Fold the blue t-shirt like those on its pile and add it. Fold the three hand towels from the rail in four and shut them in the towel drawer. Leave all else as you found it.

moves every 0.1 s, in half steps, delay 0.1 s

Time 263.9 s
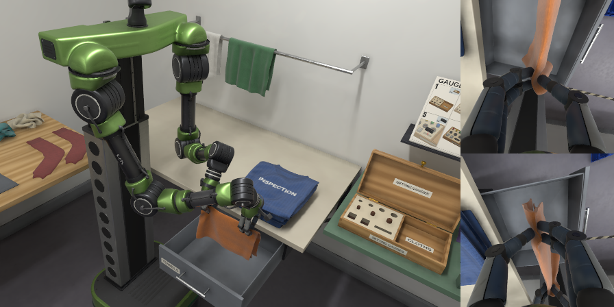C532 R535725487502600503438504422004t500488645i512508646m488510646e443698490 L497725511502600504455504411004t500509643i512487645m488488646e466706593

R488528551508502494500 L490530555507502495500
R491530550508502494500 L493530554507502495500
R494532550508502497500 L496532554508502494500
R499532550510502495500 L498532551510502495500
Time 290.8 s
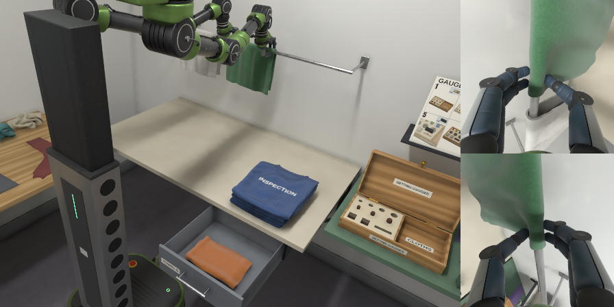C532 R558617695545559567533419548021t500479646i512516648m488517647e499594592 L512618727545559567467581451022t500519646i512480647m488480648e432591638

hold
R495498493 L495496496
R494496492 L494494492
R494494489 L492494491
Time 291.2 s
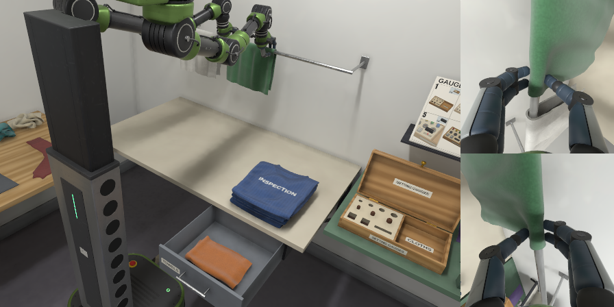C532 R558617695545559567533419548021t500479646i512516648m488517648e499594592 L512618727545559567467581451022t500519646i512480647m488480648e432591638

R492492488 L491492489
R492492488 L491490489
R490492487 L490488487
R492492488
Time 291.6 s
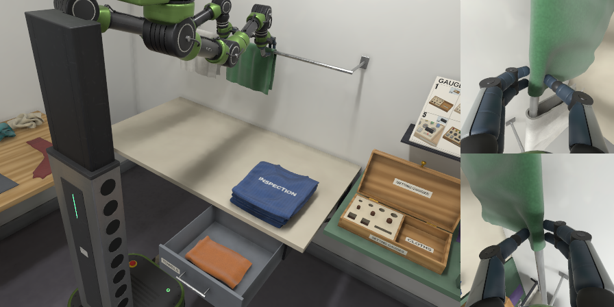C532 R557617695545559567533419548020t500480645i512516648m488517648e499595591 L512618726545559567467581451021t500519646i512480647m488480648e432593638

R492494491 L494492489
R497498495 L497496495
R498500499t500503499m500495499 L498500499t500494498i500505498m500505498
R500498500i500496499 L498500499
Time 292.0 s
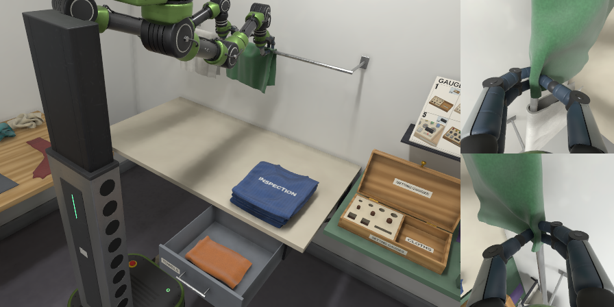C532 R556616693545559567533419548006t500487643i512509645m488510645e499596591 L510616724545559567467581451007t500511644i512486646m488487646e431593638

R497498497i500496499 L497498497
R498496496t500503499m500496499 L495498496m500504499
R497496495i500496499 L495498496
L495496496
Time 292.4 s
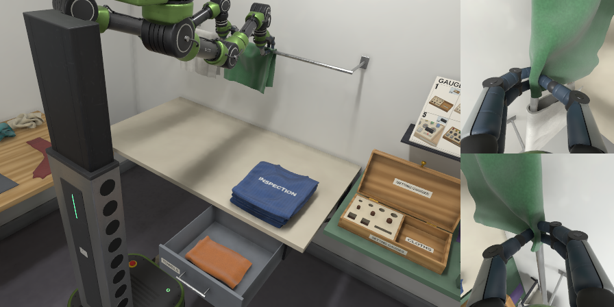C532 R556615693545559567533419548005t500487643i512509645m488510646e499597591 L510616724545559567467581451006t500510643i512487645m488488645e431594637

R497496495t500504499 L494496495
R497496495 L495496493
R495494493i500496499 L495496493
Rm500496499 L495494493t500496499
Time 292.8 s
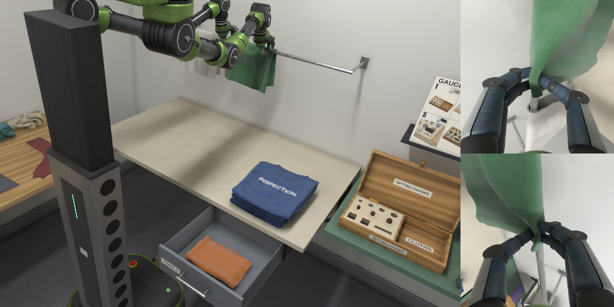C532 R556615692545559567533419549004t500487643i512508645m488509646e499597591 L510616724545559567467581451006t500510643i512487645m488488645e431595637

R494494495
L495494493i500505499m500504499
R495494493i500496498m500496498
L495496493
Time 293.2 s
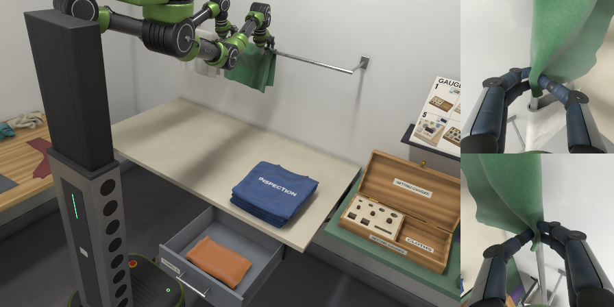C532 R556615692545559567533419548004t500487644i512508646m488509646e498598591 L510615724545559567467581451005t500509644i512487645m488488645e431595637

R495494493m500496498 L495496493t500496499m500504499
R495494493t500505499 L494496492t500495498
R494494492 L494494492i500505498
R494494492 L494494492m500505498
